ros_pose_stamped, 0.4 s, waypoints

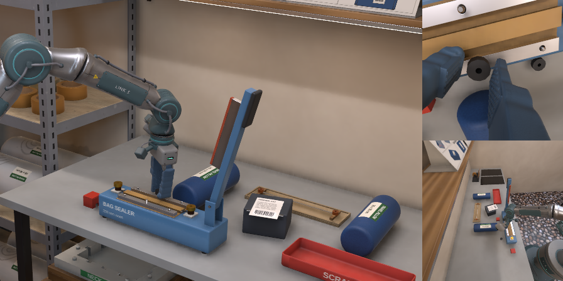R 448 -422 98, 8 9 -99, 69 72 12, 32. Base. Camera -1103 -1044 854, 90 27 -34, 31 -95 4
pose: {position: {x: 0.4477, y: -0.4221, z: 0.0979}, orientation: {x: 0.371, y: 0.927, z: 0.056, w: 0.019}}
gripper: {position: 0.0324}
base: {forward: 0.0000, left: 0.0000, turn_left: 0.000}

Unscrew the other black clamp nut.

pose: {position: {x: 0.4511, y: -0.4352, z: 0.0977}, orientation: {x: 0.758, y: 0.649, z: 0.039, w: 0.044}}
